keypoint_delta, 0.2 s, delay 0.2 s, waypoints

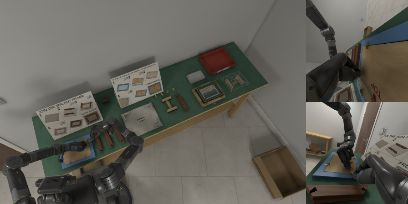R -457 1656 532, -43 78 -45, -88 -48 2, 0, tips 14 42 125, 17 51 126, 6 45 63, -10 43 56, -22 42 51. L -517 1677 484, 31 75 58, -95 19 26, 0, tips 14 -42 125, 17 -51 126, 6 -45 63, -10 -43 56, -22 -42 51. Base. Camera 1709, 1 89 46, 100 -1 0

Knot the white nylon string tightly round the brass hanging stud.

R504498490494505518494504517t502512496i501488495m500500501r500500500l500500500 L503485519491530458500526460t503485495i502515494m500500501r500501501l500500500 B500501500
